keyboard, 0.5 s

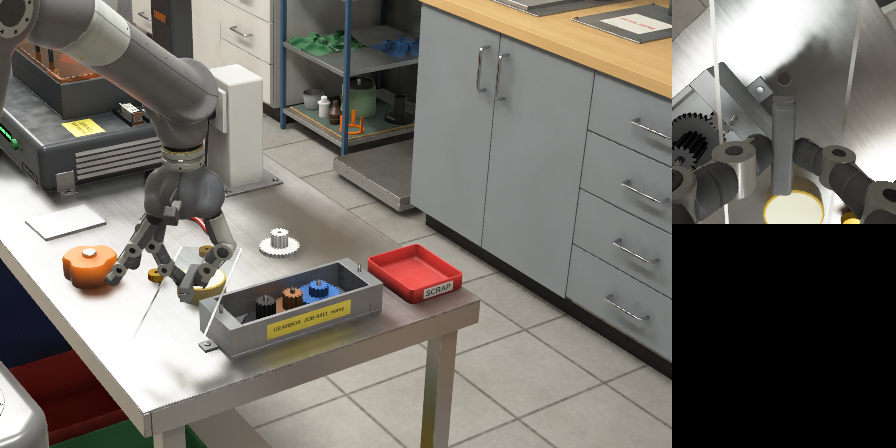R -198 802 1449, 1 100 1, -99 1 14, 10, tips 0 -19 175, 30 107 171, 0 14 178, -30 95 176. Camera 919, 1 44 90, 100 -2 0

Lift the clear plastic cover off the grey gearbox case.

> a59 f58 s23 q29 x10
